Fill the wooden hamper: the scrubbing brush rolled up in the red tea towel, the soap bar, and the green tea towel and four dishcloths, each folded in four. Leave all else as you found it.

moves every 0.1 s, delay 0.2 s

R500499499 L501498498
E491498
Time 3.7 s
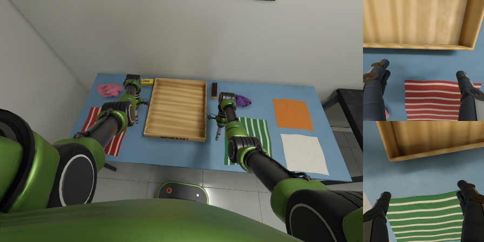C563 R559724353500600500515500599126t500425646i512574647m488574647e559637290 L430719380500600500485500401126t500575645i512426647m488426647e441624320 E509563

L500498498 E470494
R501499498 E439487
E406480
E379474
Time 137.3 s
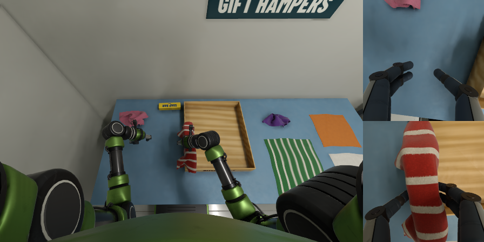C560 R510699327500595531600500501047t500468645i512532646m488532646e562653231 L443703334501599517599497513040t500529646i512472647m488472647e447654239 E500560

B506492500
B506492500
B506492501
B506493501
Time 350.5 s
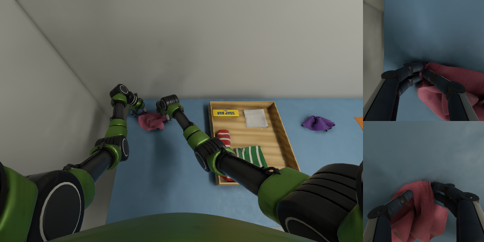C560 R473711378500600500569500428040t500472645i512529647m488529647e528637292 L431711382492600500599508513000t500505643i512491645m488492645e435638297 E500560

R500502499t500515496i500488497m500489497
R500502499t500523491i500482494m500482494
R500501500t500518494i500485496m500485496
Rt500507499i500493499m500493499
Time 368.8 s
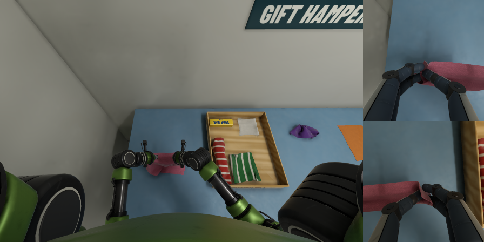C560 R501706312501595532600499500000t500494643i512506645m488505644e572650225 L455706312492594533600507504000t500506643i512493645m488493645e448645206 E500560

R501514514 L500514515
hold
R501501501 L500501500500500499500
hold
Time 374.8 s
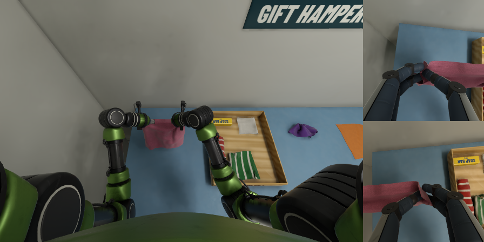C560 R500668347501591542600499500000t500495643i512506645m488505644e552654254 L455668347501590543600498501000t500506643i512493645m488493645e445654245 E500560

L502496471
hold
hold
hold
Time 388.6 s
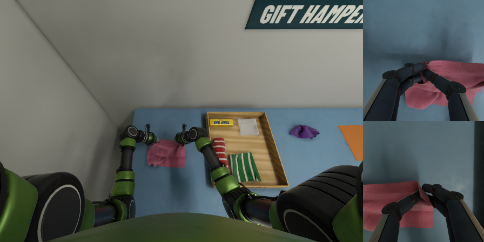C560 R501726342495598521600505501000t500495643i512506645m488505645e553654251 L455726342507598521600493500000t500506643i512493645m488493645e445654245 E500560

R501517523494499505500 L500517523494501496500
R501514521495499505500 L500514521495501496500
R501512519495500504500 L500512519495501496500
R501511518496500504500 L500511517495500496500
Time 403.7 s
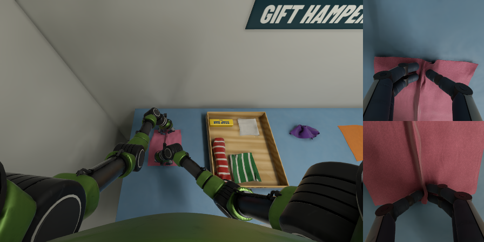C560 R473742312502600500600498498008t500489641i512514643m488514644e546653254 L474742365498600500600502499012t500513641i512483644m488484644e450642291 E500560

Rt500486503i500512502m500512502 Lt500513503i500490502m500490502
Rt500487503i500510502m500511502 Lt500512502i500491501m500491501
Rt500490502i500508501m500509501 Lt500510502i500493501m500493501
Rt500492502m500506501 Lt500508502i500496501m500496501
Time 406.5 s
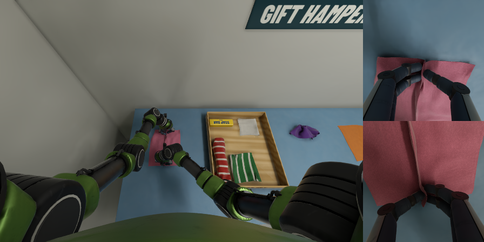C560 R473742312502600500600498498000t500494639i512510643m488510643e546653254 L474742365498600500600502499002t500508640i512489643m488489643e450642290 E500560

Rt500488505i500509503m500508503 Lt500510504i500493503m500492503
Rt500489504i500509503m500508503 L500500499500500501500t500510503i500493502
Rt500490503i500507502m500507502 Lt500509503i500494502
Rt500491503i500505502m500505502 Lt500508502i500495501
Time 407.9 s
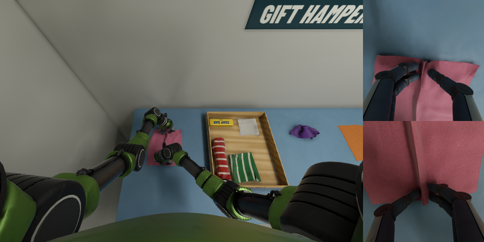C560 R473742313503600500600497498014t500485643i512516645m488516645e545653255 L474742365497600500600503499013t500515643i512484645m488486645e450642291 E500560

Ri500497500m500497500 L500500498500500502500m500503500
R500501498500500499500t500502500i500497500m500497500 L501500499t500498500i500503500m500503500
R500501499500500498500t500502500 L501500499500500502500t500498500m500503500
Rt500503500i500497500m500498500 Lt500497500
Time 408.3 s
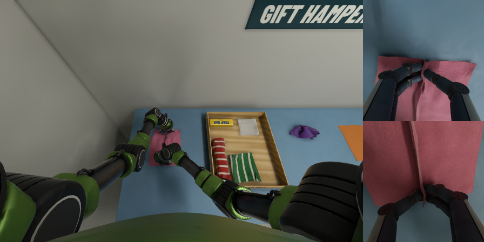C560 R473742312505600500600495498001t500492641i512509644m488510643e545653255 L474742365495600500600505499001t500508641i512490643m488491644e451642291 E500560

R501501499500500498500m500497500 L500501499500500502500i500503500m500503500
R501502499500500498500 L500501499500500502500t500497499m500504499
R500502499500500498500t500504499i500496499 L500501499500500503500t500496499i500504499
Rm500496499 Lm500505499
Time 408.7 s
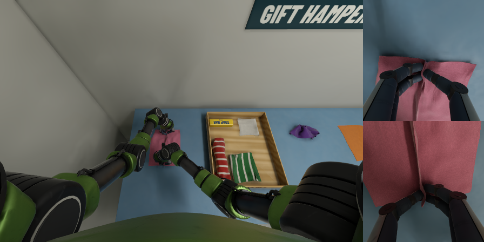C560 R473742312507600500600493498000t500492642i512509644m488509644e544653256 L475742365493600500600507498000t500508642i512491644m488492644e451642291 E500560

hold
R501502499500500499500 Li500504499
Rt500504499i500495499 Lt500496499
hold
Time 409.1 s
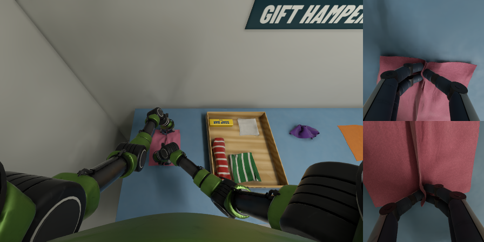C560 R473742313509600500600491498000t500493642i512509645m488509644e543653257 L474742365490600500599510498000t500507642i512491644m488493645e452642291 E500560

Li500504499m500505498
Ri500495498 Lt500495499
Rt500505498m500495499
Lt500495498i500505498
Lm500506498
hold
R501503499
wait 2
R501500499 L499499499
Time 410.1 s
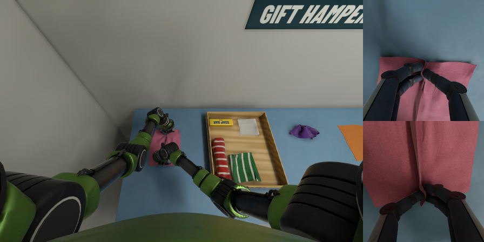C560 R473742313510600500600490498000t500493642i512508645m488508645e543653257 L475742365490600500599510498000t500507642i512492645m488493645e452642291 E500560

R501497499 L499496499
R501493499 L500492499
R501489499i500494498 L500488499
R500486498 L501486498
R501486498 L500485499
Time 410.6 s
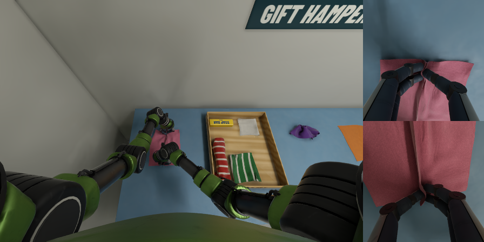C560 R473741312510600500600490498000t500493642i512508645m488508645e544653256 L475740365490600500599510498000t500507642i512492645m488493645e452642289 E500560

R501485499500500501500m500495498 L500485499500499499500
R501484500t500506498 L500484500500500498500
R500482500500500502500 L500482500500500498500
R500480499500500503500 L500480499500500498500
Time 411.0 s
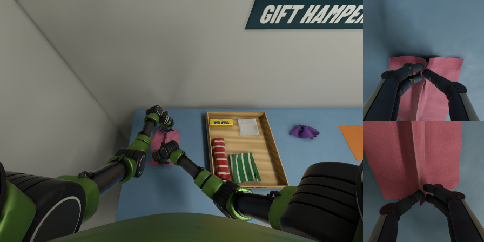C560 R473736312509600500600491498000t500493642i512508645m488508645e545653255 L474735365491600500600509499000t500507642i512492645m488493645e451644286 E500560

R501479499 L500479499500500497500
R501477498500500502500 L500477499500500497500
R501475499500500502500 L500475499500500497500
R500474499500500503500 L500474499
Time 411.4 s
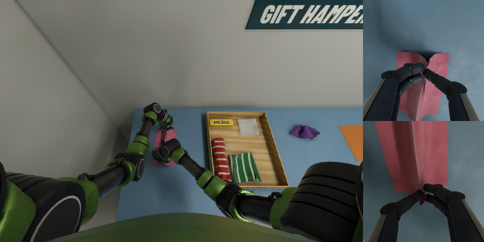C560 R473728312506600500600494498000t500493643i512508645m488508645e548653252 L474728365494600500600506499000t500507642i512492645m488493645e450646283 E500560

R501473499500500503500 L500472499500500498500
R501471499 L500471500500500498500
R500469499500500502500 L500470499500500497500
R500470499499500502500 L500470499
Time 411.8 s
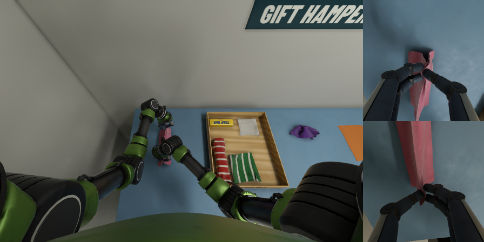C560 R474719312503600500600497498000t500493643i512508645m488508645e550654251 L474718365497600501600503499000t500507642i512492645m488493645e449647280 E500560

R500479499 L500479499
R501490499500500501500 L500490499500500499500
hold
hold
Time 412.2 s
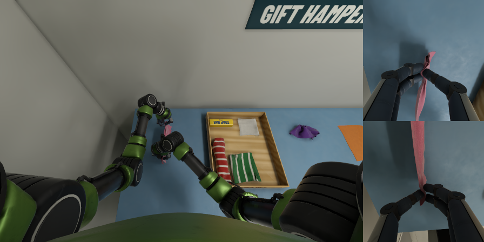C560 R473709312500600500600500498000t500493643i512508645m488508645e551654250 L474709365499600501600501498000t500507642i512492645m488493645e449648279 E500560

L501499500
hold
hold
hold
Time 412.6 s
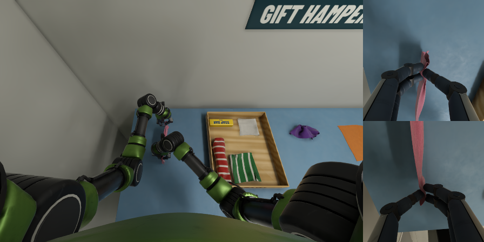C560 R474709312500600500600500498000t500493643i512508645m488508645e551654250 L474709365500600501600500499000t500507642i512492645m488493645e449648279 E500560

hold
hold
hold
hold
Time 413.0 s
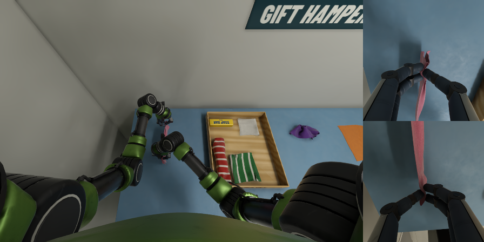C560 R474709312500600500600500498000t500493643i512508645m488508645e551654250 L474709365500600501600500499000t500507642i512492645m488493645e449647279 E500560

hold
hold
hold
hold
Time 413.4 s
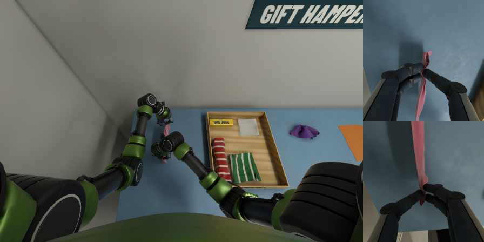C560 R474709312500600500600500498000t500493643i512508645m488508645e551654250 L474709365500600501600500499000t500507642i512492645m488493645e449647279 E500560

hold
hold
hold
hold
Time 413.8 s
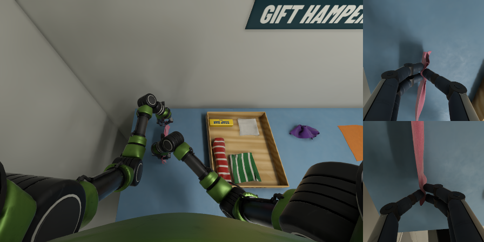C560 R474709312500600500600500498000t500493643i512508645m488508645e551654250 L474709365500600501600500499000t500507642i512492645m488493645e449647279 E500560

hold
hold
hold
hold
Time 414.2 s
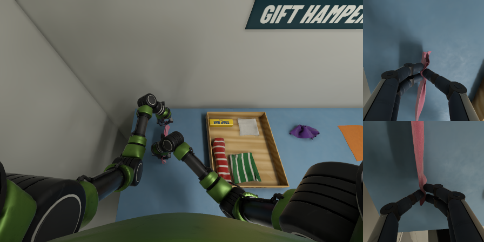C560 R474709312500600500600500498000t500493643i512508645m488508645e551654250 L474709365500600501600500499000t500507642i512492645m488493645e449647279 E500560

hold
hold
R507497495 L507497496
R514495492 L515495492
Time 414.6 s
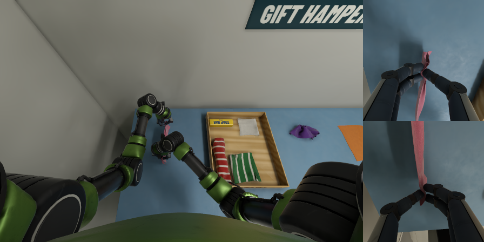C560 R474709312500600500600500498000t500493643i512508645m488508645e551654250 L474709365500600501600500499000t500507642i512492645m488493645e449647279 E500560

R520494489 L520493489
R521494489 L522493489
R521495489 L521495489
R521497489 L522497489
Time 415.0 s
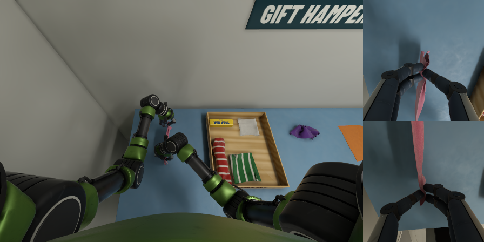C560 R479708310500600500600500498000t500493643i512508645m488508645e554654246 L479708362500600501600500499000t500507642i512492645m488493645e450648277 E500560

R523498488 L522499489
R525500487 L524499487
R526500486 L526500486
R527501485 L528501485
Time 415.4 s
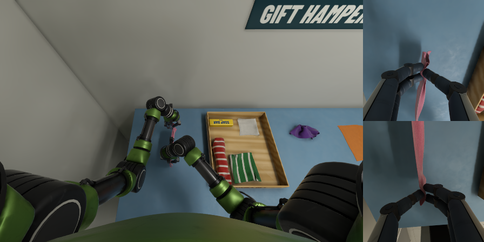C560 R486707306500600500600500498000t500493643i512508645m488508645e559654241 L487707359500600501600500499000t500507642i512492645m488493645e451649274 E500560

R527501485 L527501485
R525502487 L524501487
R519502489 L519501490
R513503492 L513502493
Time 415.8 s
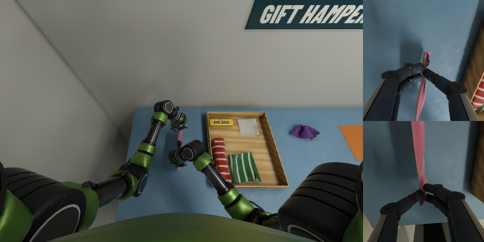C560 R496707301500600500600500498000t500493643i512508645m488508645e565653233 L497707354500600501600500499000t500507642i512492645m488493645e453650272 E500560

R507504495 L507504495
R502506498 L502506497
R499508499 L498507499
R496509499 L496508500
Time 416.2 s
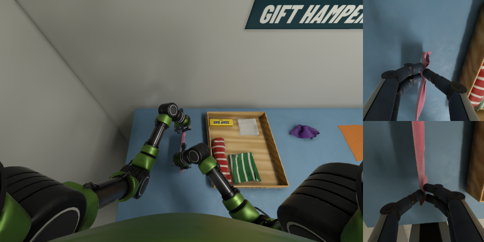C560 R501709299500600500600500498000t500493643i512508645m488508645e567652228 L502708352500600501600500499000t500507642i512492645m488493645e454650270 E500560

R494510499 L494510499
R492511499 L492511499
R490512499 L490512499
R489512499 L489512499
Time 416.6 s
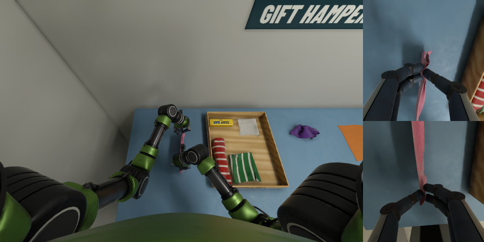C560 R499712299500600500600500498000t500493643i512508645m488508645e567652228 L500712352500600501600500499000t500507642i512492645m488493645e454650270 E500560

R488512499500500499500 L488513499500500499500
R488512499500500497500 L488512500500500497500
R487512499500500496500 L487512500500500496500
R486512499500500495500 L486512500500500495500
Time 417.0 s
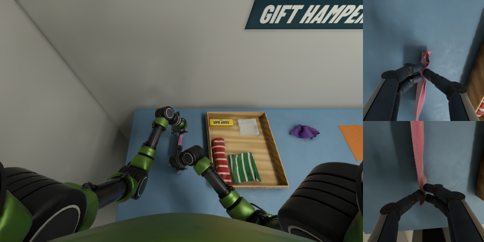C560 R495717299501600500600499498000t500493643i512508645m488508645e566652231 L496717352501600500600499499000t500507642i512492645m488493645e453650270 E500560

R485513499500500496500 L485512499500500495500
R485512499500500496500 L486512499500500496500
R490508499 L490508499500500497500
R495503499
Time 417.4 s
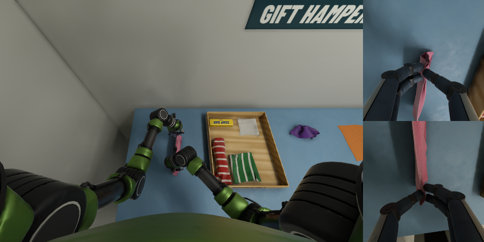C560 R491722299507600500600493498000t500493643i512508645m488508645e564653236 L491721352507600500600493499000t500507642i512492645m488493645e451651269 E500560

hold
hold
hold
hold
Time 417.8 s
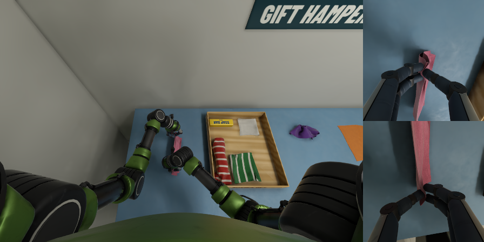C560 R489723299509600500600491498000t500493643i512508645m488508645e562654239 L490723352509600500600491499000t500507642i512492645m488493645e450651269 E500560

R494505499500500498500 L493505500500500498500
R487510500500500496500 L487510500500500496500
R482514500500500494500 L482514500500499495500
R480514500500500494500 L481514499500500495500
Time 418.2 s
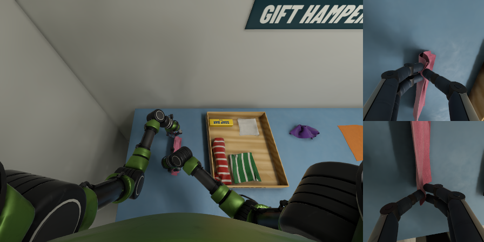C560 R487724299510600500600490498000t500493643i512508645m488508645e561654239 L488724352510599500599490499000t500507642i512492645m488493645e450651269 E500560

R481513499500500495500 L480513499500500495500
R481512499500500495500 L481512499500500495500
R481512499500500495500 L481512500500500495500
R481512499500500495500 L482512500500500494500
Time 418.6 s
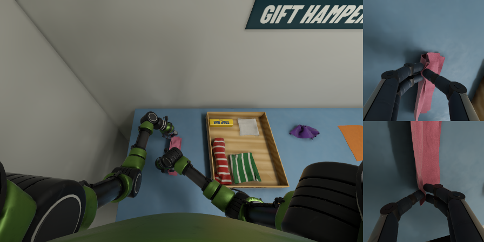C560 R481729299517599499599483498000t500493643i512508645m488508645e555654245 L482729352517599500599483499000t500507642i512492645m488493645e448651270 E500560

R481512499500500495500 L481512500500500494500
R481511499500500495500 L481511499500500495500
R482510500500500495500 L481510500500500495500
R483508499500500495500 L483509500500500495500
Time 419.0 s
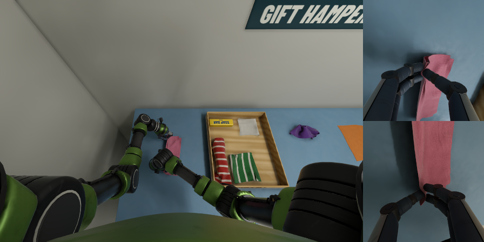C560 R474734299524597499597476498000t500493643i512508645m488508645e547654251 L475734352524597499597476499000t500507643i512492645m488493645e445650272 E500560

R484507499500500495500 L485508499500500495500
R485506499500500496500 L486507499500500496500
R487506500500500496500 L487505500501500496500
R489505500500500496500 L488504499500500496500
